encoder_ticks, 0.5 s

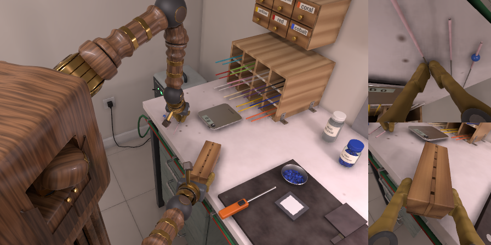R joints 58 -15 72 61 -7 1 72, 354 335 29, 8 92 -38, 100 -9 0, 60. L joints 131 53 -35 116 25 29 5, 198 612 17, 0 45 -89, -100 0 0, 1. Torso joints 484. Camera 459 -256 779, -21 73 -66, 96 28 1
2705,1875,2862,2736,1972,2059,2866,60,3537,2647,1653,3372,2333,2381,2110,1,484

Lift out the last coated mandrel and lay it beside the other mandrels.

2701,1875,2867,2734,1968,2057,2862,85,3529,2641,1658,3370,2341,2379,2108,17,484
